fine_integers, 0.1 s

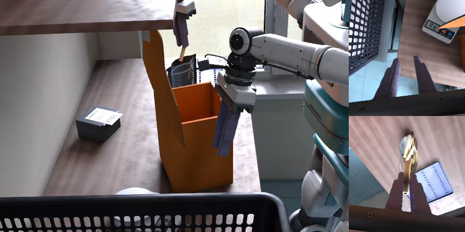R 432 -465 296, -11 -10 -99, 63 -78 0, 13. L 466 212 332, 27 11 -96, 8 -99 -9, 30. Base. Camera 693 1160 1045, -11 -84 -54, -98 17 -6
43243,-46515,29582,29067,10237,-2149,1286,46599,21194,33196,-30096,-1019,-4226,3019,0,0,0

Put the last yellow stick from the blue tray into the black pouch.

43333,-46473,26082,29121,10119,-2129,1186,46624,21186,33183,-30096,-1020,-4220,3019,1,0,0
